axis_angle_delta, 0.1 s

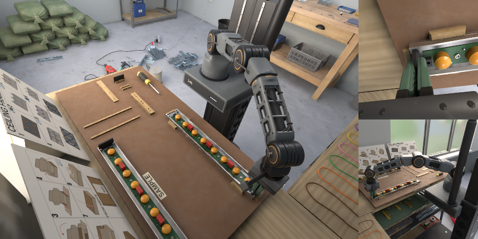R 395 533 59, 0 0 -100, 0 -100 0, 4. Base. Camera 850 581 680, -50 -50 -71, -77 64 9

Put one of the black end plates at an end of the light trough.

position: 0.1 0.0 -0.4; gripper: 0.0
base: 0.0 0.0 0.0
